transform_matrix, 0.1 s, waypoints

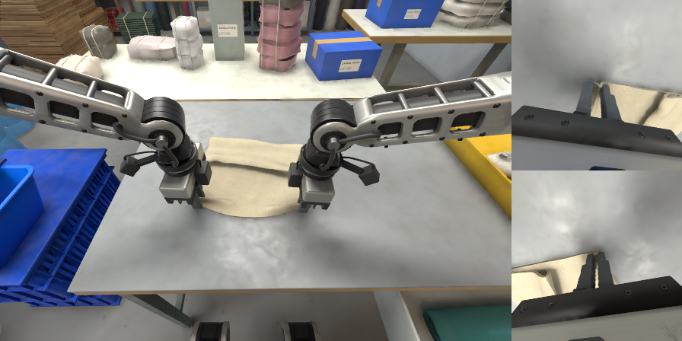R 375 -102 755, 0 4 -100, -100 7 0, 7. L 389 127 756, 4 -4 -100, 100 -7 5, 15. Base. Head 0 49. Camera 118 0 1160, 66 0 -75, 0 -100 0
right matrix: -0.071 -0.997 0.001 0.375 -0.997 0.071 0.043 -0.102 -0.043 0.002 -0.999 0.755; gripper: 0.007
left matrix: 0.076 0.996 0.045 0.389 0.996 -0.075 -0.041 0.127 -0.037 0.048 -0.998 0.756; gripper: 0.015
base: 0.000 0.000 0.000
head: 0.000 0.850

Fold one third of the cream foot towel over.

right matrix: -0.074 -0.997 -0.004 0.375 -0.997 0.074 0.038 -0.102 -0.038 0.007 -0.999 0.752
left matrix: 0.076 0.996 0.047 0.397 0.996 -0.074 -0.039 0.126 -0.036 0.049 -0.998 0.754; gripper: 0.008
head: 0.000 0.848
